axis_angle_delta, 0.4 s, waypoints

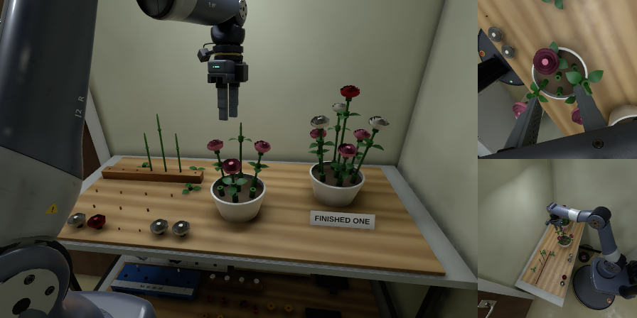R 506 -226 269, -18 5 -98, 89 -42 -18, 42. Base. Camera -108 -255 477, 88 1 -48, -1 -100 -4

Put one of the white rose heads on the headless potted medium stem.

position: -11.0 9.7 -7.5; rotation: 0.03 -0.42 0.91 16.6; gripper: 5.4
base: 0.0 0.0 0.0
